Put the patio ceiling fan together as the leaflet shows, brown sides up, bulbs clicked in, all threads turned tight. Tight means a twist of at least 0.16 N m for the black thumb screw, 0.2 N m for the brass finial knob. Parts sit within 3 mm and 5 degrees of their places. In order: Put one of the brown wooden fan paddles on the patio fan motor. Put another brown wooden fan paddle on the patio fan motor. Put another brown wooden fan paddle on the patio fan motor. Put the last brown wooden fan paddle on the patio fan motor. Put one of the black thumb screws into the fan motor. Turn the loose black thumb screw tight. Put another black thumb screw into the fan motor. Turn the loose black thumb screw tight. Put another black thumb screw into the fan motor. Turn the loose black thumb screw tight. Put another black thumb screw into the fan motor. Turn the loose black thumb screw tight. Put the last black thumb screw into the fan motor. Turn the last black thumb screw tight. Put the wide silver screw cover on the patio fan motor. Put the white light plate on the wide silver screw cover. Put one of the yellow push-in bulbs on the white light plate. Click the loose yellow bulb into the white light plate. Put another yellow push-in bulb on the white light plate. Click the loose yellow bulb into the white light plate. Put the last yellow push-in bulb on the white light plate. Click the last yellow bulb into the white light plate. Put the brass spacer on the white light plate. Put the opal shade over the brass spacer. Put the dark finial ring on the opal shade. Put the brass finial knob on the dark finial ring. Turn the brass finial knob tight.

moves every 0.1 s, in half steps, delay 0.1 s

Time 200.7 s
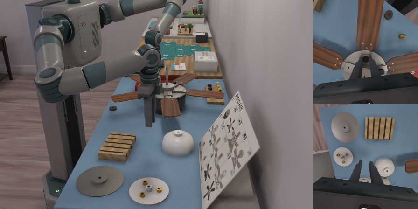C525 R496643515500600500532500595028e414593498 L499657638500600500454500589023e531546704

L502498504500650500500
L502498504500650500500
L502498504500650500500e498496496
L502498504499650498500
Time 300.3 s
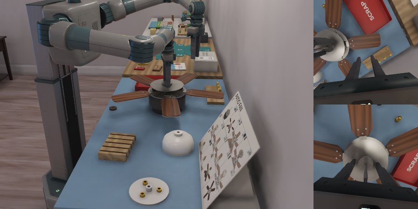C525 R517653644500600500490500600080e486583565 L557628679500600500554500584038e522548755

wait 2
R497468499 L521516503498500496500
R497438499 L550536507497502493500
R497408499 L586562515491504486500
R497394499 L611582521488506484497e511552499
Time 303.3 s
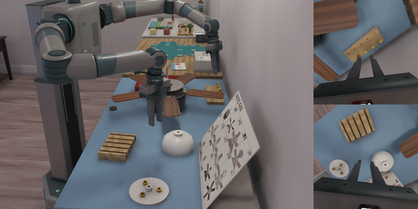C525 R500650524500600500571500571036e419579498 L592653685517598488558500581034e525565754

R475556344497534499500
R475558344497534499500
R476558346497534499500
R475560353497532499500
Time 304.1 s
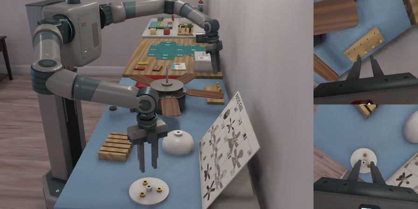C525 R493669477500600500591500541036e411586496 L592653685517598488558500581034e525565754

hold
hold
hold
hold
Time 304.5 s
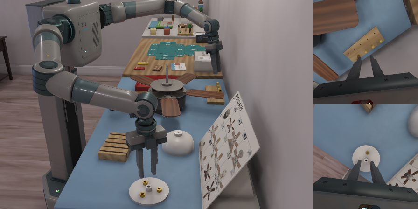C525 R493671474500600500592500539036e412587496 L592653685517598488558500581034e525565754

hold
R502496504 L499498503
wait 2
L499500503
hold
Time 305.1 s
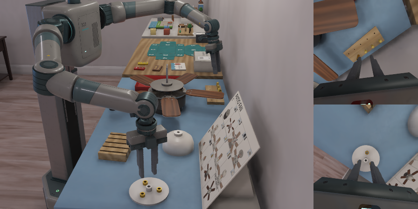C525 R493671474500600500592500539036e412587497 L592653685517598488558500581034e525565754

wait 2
R499520503500502500500 L502520499e507508486
R500542504 L507542497e509516478
R500562504 L511564495
R499568503 L514572493
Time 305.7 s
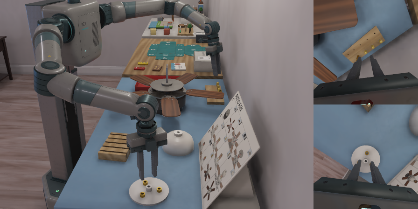C525 R493675474500600500592500539036e413588497 L593657685517598488558500581034e526566753

R499560503 L512576492
R496548502 L512576492
R496528502 L510574493
L509572491
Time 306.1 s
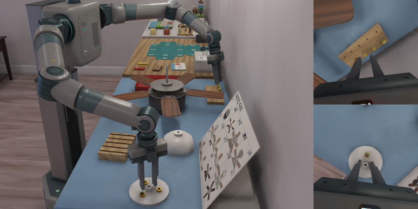C525 R493685474500600500592500539036e414592498 L595670683516598488558500581034e527572749

L510562493
L506550495
L503530496
L502512499497500499500
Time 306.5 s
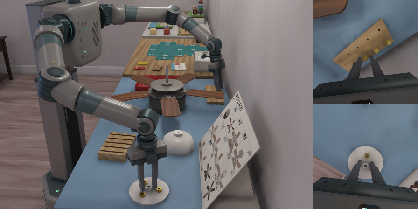C525 R493686474500600500592500539036e415593499 L597680682516598488558500581034e529579744

hold
hold
L499498503500500500500
hold
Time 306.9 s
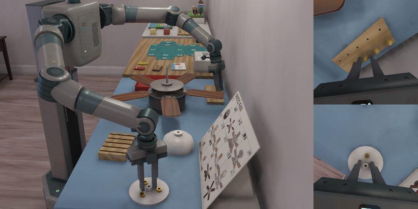C525 R493686474500600500592500539036e415593499 L597681682517598487558501581034e529580744

hold
R499498503500500500464 L496498502500500500466
hold
hold
hold
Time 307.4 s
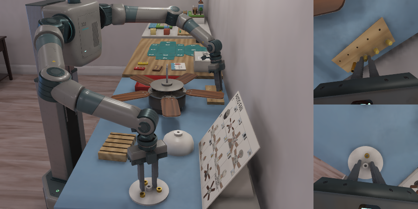C525 R493686474500600500592500539036e415593499 L597681682517598488558500581015e529580744

hold
hold
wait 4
R498492501
R498466501 L498492501
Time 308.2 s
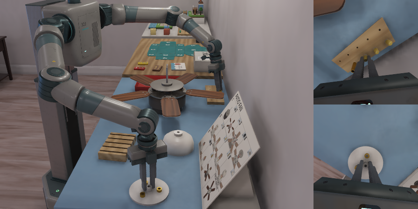C525 R493686474500600500592500539020e415593499 L597681682516598488558500581014e529580744

R499434503500502500500 L498484501
R504404518500506500500 L498480501
R507388539500512500500 L499480503
R518388576500524500500e501450493
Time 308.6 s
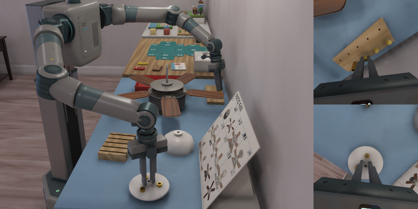C525 R493678475500600500593500538020e413590497 L597680682517598488558500581014e529580745

R528396611500536500500 L499488503
R535408636502544499500 L494470505
R539416649502550499500 L490444507
R538422657503552501500 L488418508e496452520
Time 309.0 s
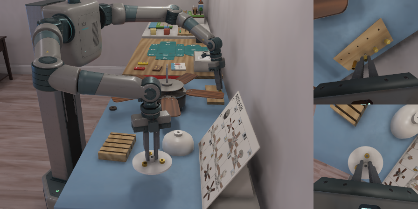C525 R497661490500600499598500521020e412582496 L597677682516598488558500581014e529578745

R540426660503552501500 L485402505
R540432660500552500500 L469396495500494500500
R540434660500552500500 L448398483501486502500
R541434662500552500500 L436416473501484502500
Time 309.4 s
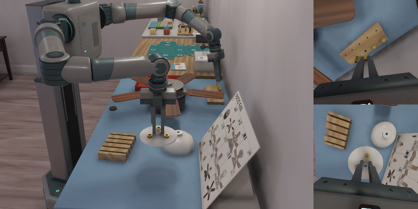C525 R504649515500600500600500492020e420579498 L595663683517598488558500582014e527570750

R541434662502554499500e591476539 L436436473501484502500
R541438662502554499500e600476548 L456464481500488500500
R541438662502554499500e603472555 L476482491
R541440662501554502500e607472562
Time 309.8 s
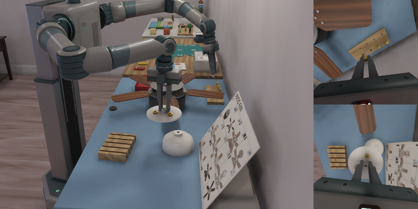C525 R511639541500600500593500463020e434576504 L586651678518598490550500586014e526562753

R541440662500554500500
R541442662500554500500
R539440663502554499500 L497496499
R539442663502554499500
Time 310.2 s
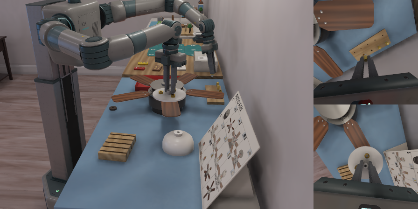C525 R518630568500600499577500437020e452571515 L585651678518598490549500587014e525562753

R538442661502554499500
R540444660500554500500
R539446654500552500500
R533454631499544498500
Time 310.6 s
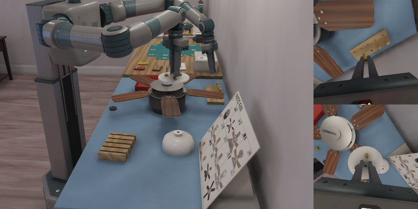C525 R524621594499600500555500416020e468565532 L585651678518598490549500587014e525562753

R523466600501534497500
R510478559501520497500
R504488527
R499494507
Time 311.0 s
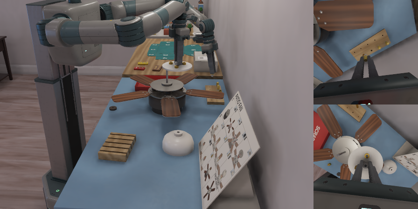C525 R529615613500600500536500407020e477560547 L585651678518598489549500587014e525562753

hold
hold
hold
hold
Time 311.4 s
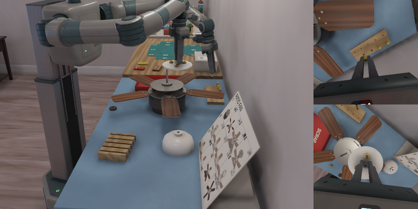C525 R529614614500600500534500406020e478560548 L585651678518598489549500587014e525561753

hold
R496498495 L495496498
hold
R494498496 L496496497
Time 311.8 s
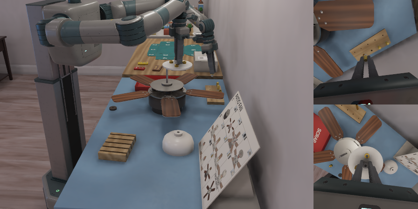C525 R529614614500600500534500406020e478560548 L585651678518598489549500587014e525562753

hold
hold
hold
R487498528
R475500560
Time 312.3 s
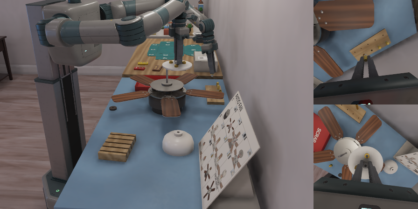C525 R529614614500600500534500406020e478560547 L585651678518598489549500587014e525561753

R462500598
R456500618
R453500626
R455502621501500502500
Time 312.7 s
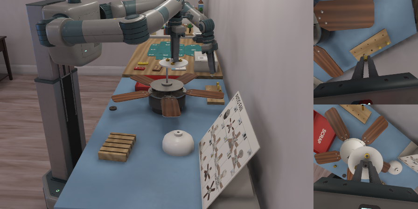C525 R525615627500600500534500406020e481560555 L585651678518598490549500587014e525561753

R465510590
R475518556
R485528525
R493534508
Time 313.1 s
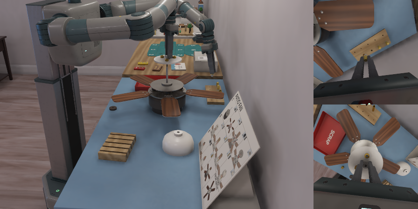C525 R519616643499600500534500406020e486560566 L585651678518598489549500587014e525561753

R495538503
R496538500
R496538500
R497536499
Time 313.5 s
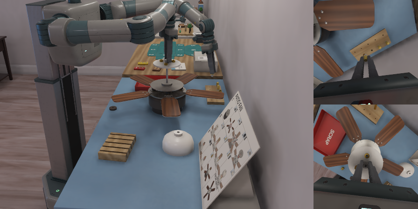C525 R518623644499600500534500406020e486564566 L585651678518598490549500587014e526561752

R497524499
hold
hold
hold
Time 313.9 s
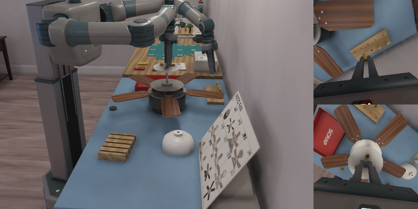C525 R518628644499600500534500406020e487567566 L585651678518598489549500587014e525561753

hold
R496520497
R496542497
R496562497
R497568499
